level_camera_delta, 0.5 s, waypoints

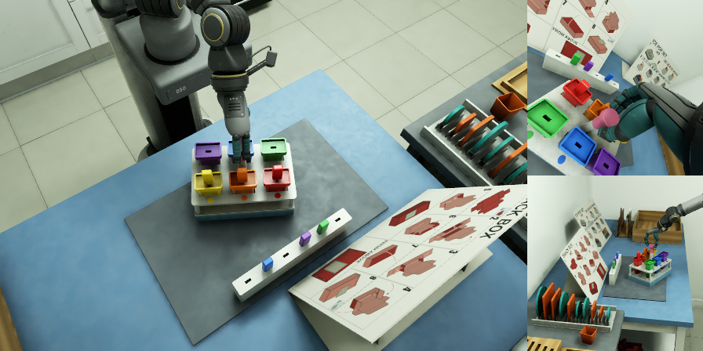R -33 590 407, 0 100 1, 9 1 -100, 37, tips 13 14 105, 18 64 105, 3 64 105. Base. Camera 785, 1 87 50, 100 -2 0

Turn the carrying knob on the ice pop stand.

R500500500500500500475t502523494i500483497m500490499
